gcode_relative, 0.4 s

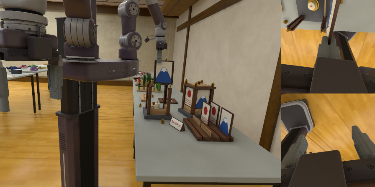R 238 -499 349, 0 0 -100, 0 -100 0, 94. L 166 389 409, 2 1 -100, 36 -93 0, 4. Base. Camera 570 -701 443, -42 88 -22, 89 44 5

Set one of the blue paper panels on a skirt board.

T1 G91 G1 X-0.4 Y-0.3 Z-0.1
T2 G91 G1 X-29.6 Y0.9 Z3.2 A0.3 B-0.3 C6.5 S0.0
